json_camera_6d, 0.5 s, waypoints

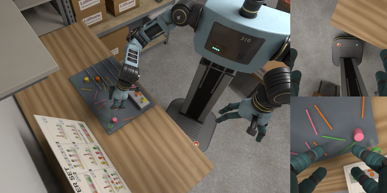R -145 28 974, -36 55 75, 23 84 -50, 37, tips 19 -27 131, 19 26 131, -19 27 131, -19 -26 131. L 308 92 658, -4 53 85, -88 -42 22, 112, tips 19 66 131, 19 -66 131, -19 -66 131, -19 66 131. Base. Camera 965, 4 -53 -85
{"right": {"position": [-0.145, 0.028, 0.974], "rotation": [0.902, 0.005, 0.431, 0.233, 0.836, -0.498], "gripper": 0.037, "thumb": [0.019, -0.027, 0.131], "index": [0.019, 0.026, 0.131], "middle": [-0.019, 0.027, 0.131], "ring": [-0.019, -0.026, 0.131]}, "left": {"position": [0.308, 0.092, 0.658], "rotation": [-0.475, 0.737, -0.480, -0.879, -0.421, 0.223], "gripper": 0.112, "thumb": [0.019, 0.066, 0.131], "index": [0.019, -0.066, 0.131], "middle": [-0.019, -0.066, 0.131], "ring": [-0.019, 0.066, 0.131]}, "base": [0.000, 0.000, 0.000]}

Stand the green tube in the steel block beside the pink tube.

{"right": {"position": [-0.181, 0.121, 0.937], "rotation": [0.854, -0.106, 0.509, 0.382, 0.793, -0.475], "gripper": 0.037, "thumb": [0.019, -0.027, 0.131], "index": [0.019, 0.026, 0.131], "middle": [-0.019, 0.027, 0.131], "ring": [-0.019, -0.026, 0.131]}, "left": {"position": [0.309, 0.092, 0.658], "rotation": [-0.475, 0.738, -0.479, -0.879, -0.422, 0.222], "gripper": 0.112, "thumb": [0.019, 0.066, 0.131], "index": [0.019, -0.066, 0.131], "middle": [-0.019, -0.066, 0.131], "ring": [-0.019, 0.066, 0.131]}, "base": [0.000, 0.000, 0.000]}
